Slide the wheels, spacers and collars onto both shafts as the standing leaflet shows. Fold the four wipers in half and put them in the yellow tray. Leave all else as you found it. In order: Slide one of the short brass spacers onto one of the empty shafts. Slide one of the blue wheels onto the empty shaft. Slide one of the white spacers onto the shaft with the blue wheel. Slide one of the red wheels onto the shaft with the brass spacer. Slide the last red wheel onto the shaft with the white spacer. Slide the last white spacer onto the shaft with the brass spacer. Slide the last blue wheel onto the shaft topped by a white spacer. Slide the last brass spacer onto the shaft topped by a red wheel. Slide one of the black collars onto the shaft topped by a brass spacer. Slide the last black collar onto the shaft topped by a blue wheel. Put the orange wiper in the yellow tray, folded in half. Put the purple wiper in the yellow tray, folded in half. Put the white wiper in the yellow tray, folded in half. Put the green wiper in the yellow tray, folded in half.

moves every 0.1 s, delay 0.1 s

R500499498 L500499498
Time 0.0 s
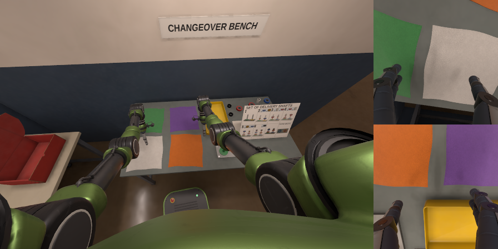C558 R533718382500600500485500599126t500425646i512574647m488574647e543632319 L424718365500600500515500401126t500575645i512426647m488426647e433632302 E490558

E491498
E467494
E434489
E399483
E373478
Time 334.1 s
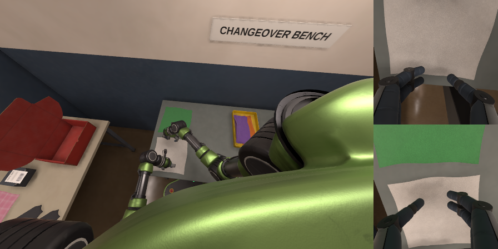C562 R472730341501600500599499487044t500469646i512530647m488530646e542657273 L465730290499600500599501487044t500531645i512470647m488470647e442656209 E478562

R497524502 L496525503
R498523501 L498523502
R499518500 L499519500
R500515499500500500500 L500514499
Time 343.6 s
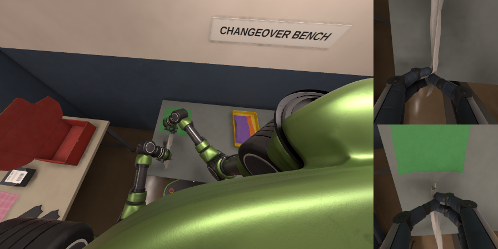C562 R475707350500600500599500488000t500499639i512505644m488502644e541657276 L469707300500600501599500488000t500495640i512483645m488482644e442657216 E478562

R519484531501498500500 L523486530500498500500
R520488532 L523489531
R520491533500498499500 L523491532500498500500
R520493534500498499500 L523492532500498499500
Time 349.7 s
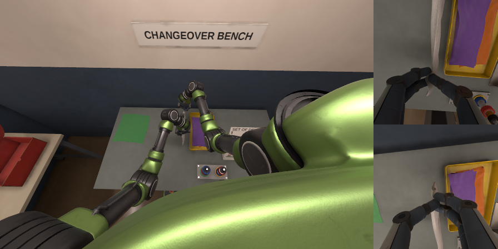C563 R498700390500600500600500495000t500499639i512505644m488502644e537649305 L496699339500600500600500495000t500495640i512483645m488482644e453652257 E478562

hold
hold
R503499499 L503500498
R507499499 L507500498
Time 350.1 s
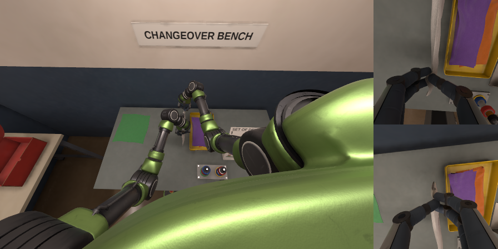C563 R498700390500600500600500495000t500499639i512505644m488502644e537649305 L496699339500600500600500495000t500495640i512483645m488482644e453652257 E478562

R513499498 L513500497
R518499498 L518500497
R521500498 L521500497500500499500
R522499498 L522500497
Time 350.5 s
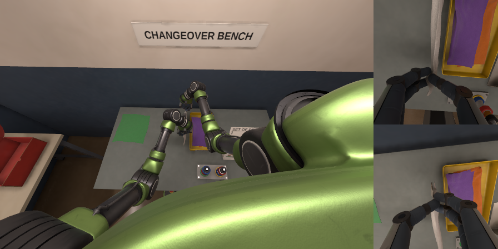C563 R503700389500600500600500495000t500499639i512505644m488502644e539649304 L501700338499600500600501495000t500495640i512483645m488482644e455651258 E478562

R521500498 L521500497
R521500498 L521500497
R519500498 L519499498
R516499498 L517499498
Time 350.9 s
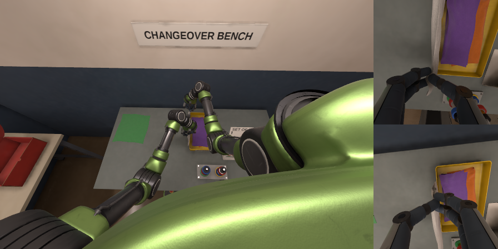C563 R510700389500600500600500495000t500499639i512505644m488502644e541650302 L508700338500600500600500495000t500495640i512483645m488482644e457651259 E478562

R512499499 L512499498
R509499499 L509500497
R505499499
L502499498
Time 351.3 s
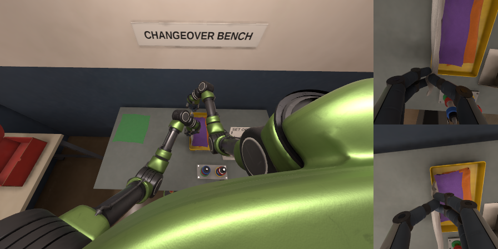C563 R514700389500600500600500495000t500499639i512505644m488502644e542650302 L512700338500600500600500495000t500495640i512483645m488482644e458650260 E478562

hold
hold
R499500499 L499500498
R499505499e499506502 L499506498e500506501
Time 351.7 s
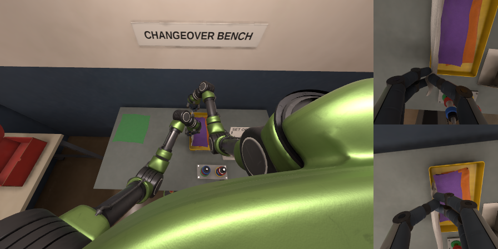C563 R515700389500600500600500495000t500499639i512505644m488502644e542650302 L512700338500600500600500495000t500495640i512483645m488482644e459650260 E478562

R499513499e499514502 L499514498e500514501
R499520499e499522502 L499521499e500522501
R499521499e500523502 L499521499e500523501
R500516500e500517502 L499516499e500518501
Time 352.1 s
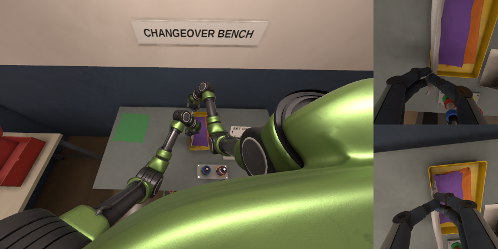C563 R515700389500600500600500495000t500499639i512505644m488502644e542651302 L512701338500600500600500495000t500495640i512483645m488482644e459651260 E478562

hold
R500502499 L500502498
hold
hold
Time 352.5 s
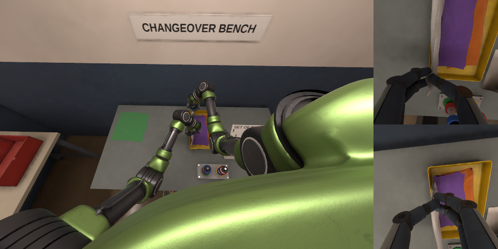C563 R515700389500600500600500495000t500499639i512505644m488502644e542650302 L512700338500600500600500495000t500495640i512483645m488482644e459650260 E478562

hold
hold
hold
R501502499501499499500 L501502498
R504505499501499498500 L504505498500500499500
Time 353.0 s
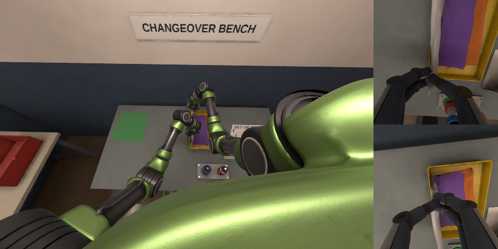C563 R515700389500600500600500495000t500499639i512505644m488502644e542650302 L513700338500600500600500495000t500495640i512483645m488482644e459650260 E478562

R507509499500500497500 L508509498500500498500
R511512499500500497500 L511512498500500497500
R513513499500500497500 L513514498500500497500
R514513498500500497500 L514514498500500497500
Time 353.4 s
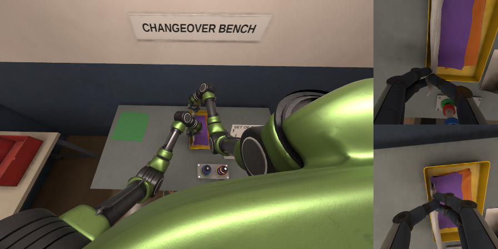C563 R518704389503600500600497496000t500499639i512505644m488502644e543650302 L516704338503600500600497495000t500495640i512483645m488482644e459650260 E478562

R514513498500500497500 L515513498500500497500
R515512498500500497500 L515513497500500497500
R516512498500500497500 L515513497500500497500
R516512499 L516513497501499497500
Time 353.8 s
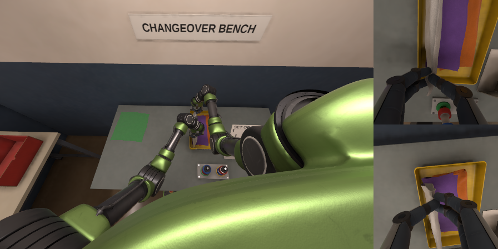C563 R523709388506600499600494496000t500499639i512505644m488502644e544651301 L521709337506600499600494495000t500495640i512483645m488482644e461649261 E478562

R515512499501500498500 L516513498501500497500
R515512499501500498500 L516512498
R515512498501500497500 L516512498500500497500
R515512498 L516513497
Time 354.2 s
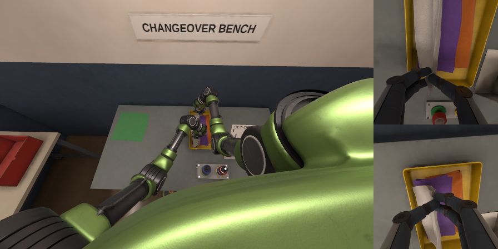C563 R529713388509600500600491496000t500499639i512505644m488502644e545651301 L526713337509600500600491496000t500495640i512483645m488482644e463648263 E478562

R515513498500500497500 L515514497500500497500
R515513499 L515514498500500497500
R514513499500500497500 L515513498500500497500
R514513499500500497500 L515513498500500497500
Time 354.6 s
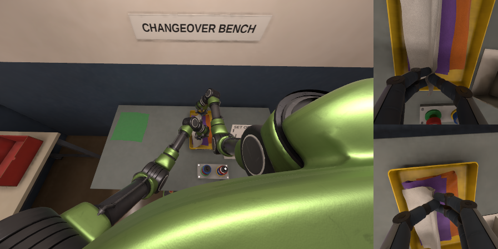C563 R534718388511599499599489496000t500499639i512505644m488502644e546651301 L532718337512599499599488496000t500495640i512483645m488482644e465647265 E478562

R514513499500500496500 L514514497500500497500
R515513499 L514514497501500496500
R515513499500501497500 L514514497
R515513498500500497500 L515513498500500497500
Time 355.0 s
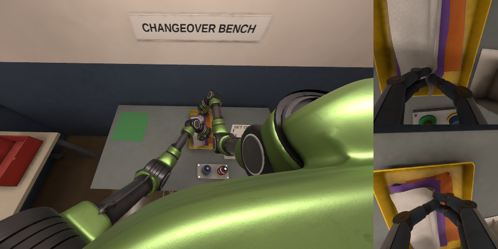C563 R539723388515599499599485496000t500499639i512505644m488502644e547650302 L537723337515599499599485496000t500495640i512483645m488482644e468645267 E478562

R514512499501500497500 L516513498500500497500
R514512499 L515512498
R513510499501500498500 L514511497500500498500
R512509499 L512509497500500498500
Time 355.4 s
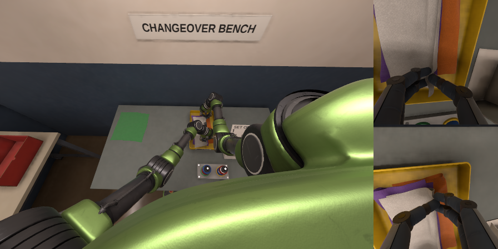C563 R544727387517598499598483496000t500499639i512505644m488502644e548650302 L542727337517598499598483496000t500495640i512483645m488482644e471642270 E478562

R509506499500500498500 L509507497
R507504499 L506506498
hold
Rt500515492i500486493
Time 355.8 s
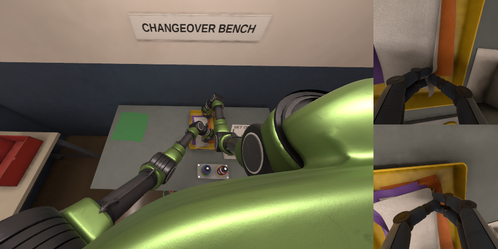C563 R547729387519598499598481496000t500500639i512504643m488501643e548650303 L545729336519598499598481496000t500495640i512483645m488482644e474639273 E478562

L500499498
hold
Rt500515491m500484491
Ri500485492m500483491
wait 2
Rt500512493i500488494m500486493 Lt500486490i500517493m500515495
Rt500499500i500499499m500500498 Lt500502499i500509498m500508499
Rt500484505i500512502m500515502 Lt500520504i500499501m500500501
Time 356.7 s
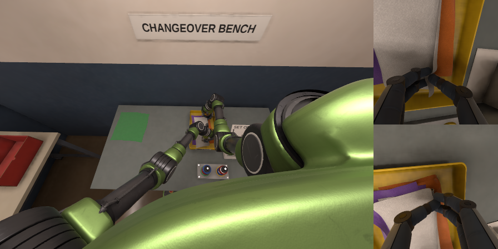C563 R547729387519598499598481496000t500500640i512504644m488501644e548650303 L545729336519598499598481496000t500495640i512483645m488482644e474639273 E478562

Rt500478506i500517503m500519502 Lt500527505i500495502m500497502
Rt500479506m500518503 Lt500528505i500493502m500494502
Rt500488503 Lt500514502m500496501
hold
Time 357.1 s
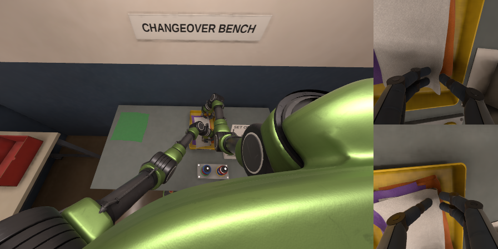C563 R547729387519598499598481496021t500480645i512519646m488518646e548650303 L545729336519598499598481496024t500521645i512480647m488480646e474639273 E478562

Rt500499500 Lt500499500
L500498499i500500499
R500497498 L500496499i500501500
R501494498 L501494499
R503491498 L502491498
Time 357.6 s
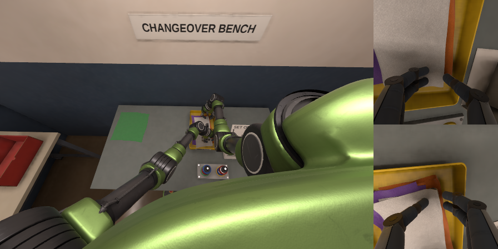C563 R547729387519598499598481496026t500478646i512521646m488521647e548650303 L545729336519598499598481496026t500522645i512479646m488479646e474639273 E478562

R503488499 L503489498
R503486499 L503487498
R501483499 L501484498
R498481499 L498481499i500499500
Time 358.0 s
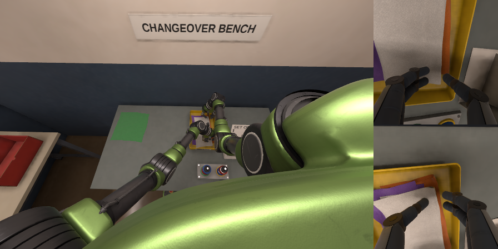C563 R548725387519598499598481496026t500478646i512521646m488521647e549650302 L546725336519598499598481496026t500522645i512480647m488479646e473641271 E478562

R492478499 L492478499
R486475499500500501500 L486474499500500501500
R479472499500500503500 L479472499501500503500
R474471499500500505500 L474471499501500504500
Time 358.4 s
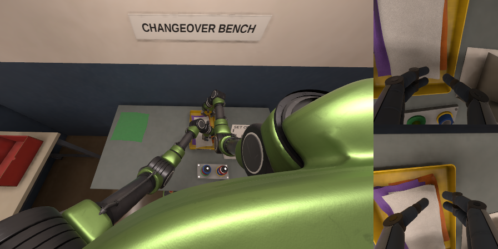C563 R546719387519598499598481496026t500478646i512521647m488521647e548651301 L544719336519598499598481496026t500522645i512479647m488479646e470643268 E478562

R469472499500500505500 L469472499500500505500
R466473499500500506500 L466474499500500506500
R465476499500500505500 L464477500500500506500
R466479500500500505500 L466480499500500505500
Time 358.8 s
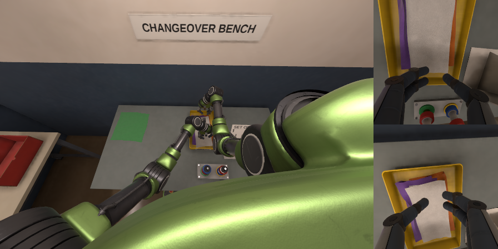C563 R535709388513599500599487496026t500478646i512521647m488521647e546651301 L533709337513599500599487496026t500522645i512479647m488479646e464648263 E478562

R471484499500500504500 L472484500500500504500
R478488499500500504500 L479489499499500504500
R486493499 L487493499
L493496499
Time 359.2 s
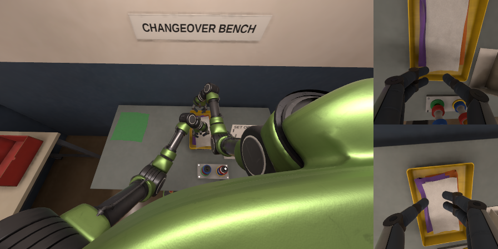C563 R526704388508600500600492496026t500478646i512521647m488521647e544651301 L524704337508600500600492496026t500522645i512479647m488479646e462649261 E478562

R498498499
hold
hold
hold
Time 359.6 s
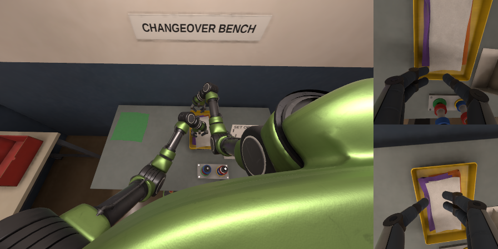C563 R525703388507600500600493496026t500478646i512521647m488521647e544651301 L523703337507600499600493496026t500522645i512479647m488479646e461649261 E478562

hold
hold
R499499498 L499498498
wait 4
B502505502
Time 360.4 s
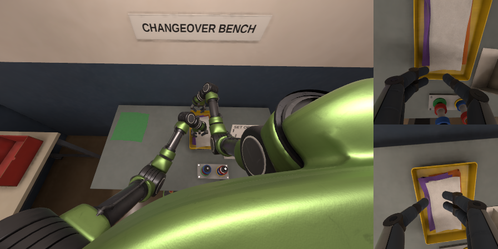C563 R525703388507600500600493496026t500478646i512521647m488521647e544651301 L523703337507600499600493496026t500522645i512479647m488479646e461649261 E478562

B505515506
B510528511
B513538516
B517548520
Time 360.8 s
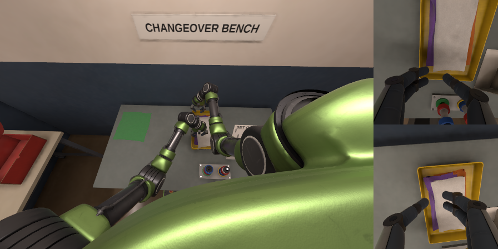C563 R523704388506600499600494496026t500478646i512521647m488521647e537651301 L520703337506600499600494496026t500522645i512479647m488479646e455649260 E478562

R495498499 B519555523
B521561525
B521564527
B522565527
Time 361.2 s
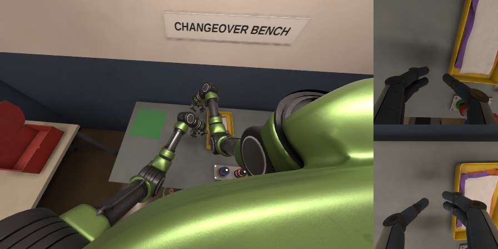C563 R525703388507600499600493496026t500478646i512521647m488521647e540651301 L522703337507600499600493496026t500522645i512479647m488479646e457649260 E478562

B521564527
B521562526
B519557524
B517550521
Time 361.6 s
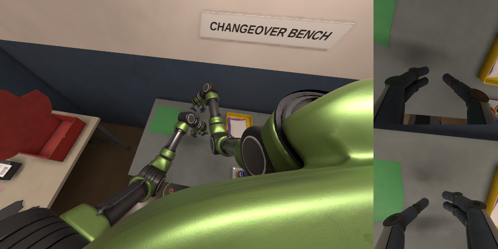C563 R525703388507600500600493496026t500478646i512521647m488521647e541651301 L523703337507600499600493495026t500522645i512479647m488479646e459649261 E478562

B514541517
B511531513
L504500499 B507519508
B503508504
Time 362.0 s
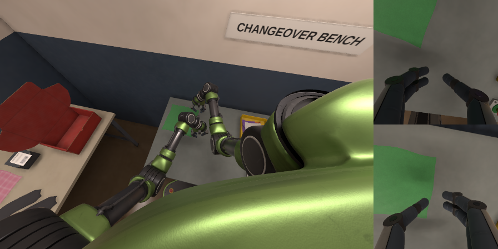C563 R526703388508600500600492496026t500478646i512521647m488521647e546651301 L524703337508600499600492495026t500522645i512479647m488479646e463649261 E478562

hold
hold
hold
hold
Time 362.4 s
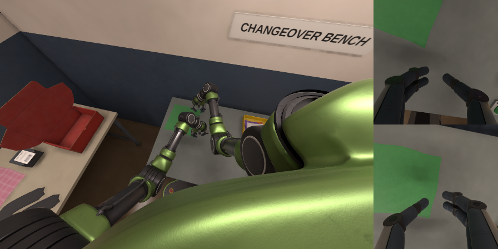C563 R525703388507600500600493496026t500478646i512521647m488521647e543651301 L523703337507600499600493495026t500522645i512479647m488479646e461649261 E478562

hold
hold
hold
hold
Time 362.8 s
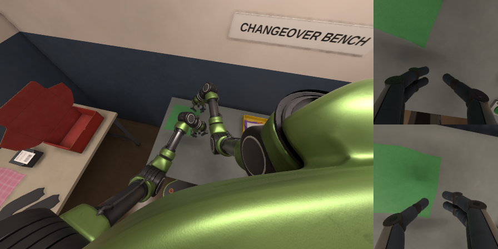C563 R525703388507600500600493496026t500478646i512521647m488521647e545651301 L523703337507600499600493496026t500522645i512479647m488479646e462649261 E478562

hold
hold
hold
hold
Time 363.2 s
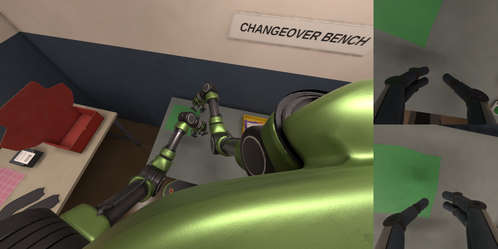C563 R525703388507600500600493496026t500478646i512521647m488521647e544651301 L523703337507600499600493495026t500522645i512479647m488479646e461649261 E478562

hold
hold
R495499504500502500500t500493500i500507500m500507500 L492499505500501500500t500508500i500492500m500492500
R489498511500504501500t500491500i500509500m500509500 L483499512501503501500t500509500i500491500m500491500
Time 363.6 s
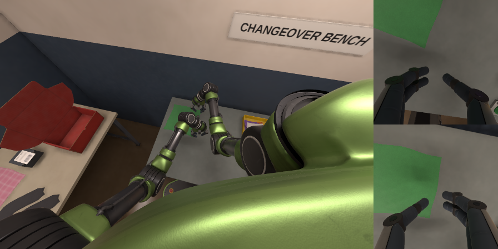C563 R525703388507600500600493496026t500478646i512521647m488521647e544651301 L523703337507600499600493495027t500522645i512479647m488479646e461649261 E478562

R481498520501506502500 L469499522501506502500
R475498527501508502500 L460499529501508503500
R471498531501509503500 L454499533500510503500
R470498533501510503500 L452498535500510503500
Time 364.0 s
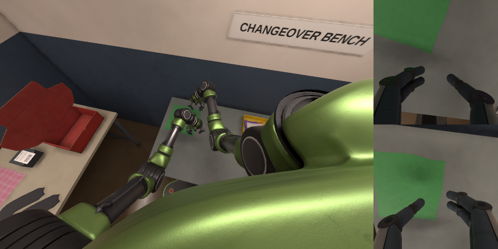C563 R519703396505600499599495488043t500469646i512529647m488530647e541647309 L513703345505600500599495489044t500531645i512470647m488470646e459646268 E478562

R470497533501510503500 L452498535500510503500
R472497531501510503500 L453498534501510503500
R474497528501509502500 L458498531501509502500
R477498523501508502500 L464498526501508502500
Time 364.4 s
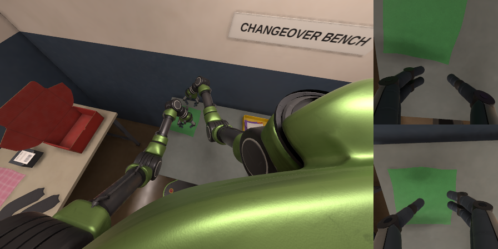C563 R509703407502600499597498477044t500469646i512530647m488530647e538641318 L497703357502600500597498477044t500531645i512470647m488470646e457640279 E478562

R482498518501506502500 L472498520500506502500
R487498512501505501500 L479498515500505502500
R492498506501503501500 L487498508
hold
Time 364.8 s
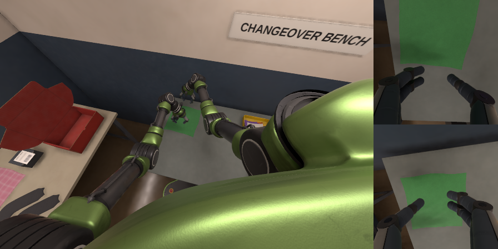C563 R504703413500600499595500470044t500469646i512530647m488530647e536637323 L488703365500600500595500470044t500531645i512470647m488470646e455635286 E478562

R499498499
hold
hold
R500499499
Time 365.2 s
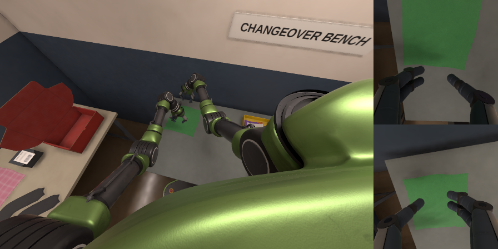C563 R503703414500600500595500469044t500469646i512530647m488530647e536637323 L487703365500600500595500469044t500531645i512470647m488470646e455635286 E478562

R500501499 L499502499
R500507499e499506503 L499508499e500507502
R499517498e499516503 L499517499e500516502
R499526498e499524503 L500526498e500524502
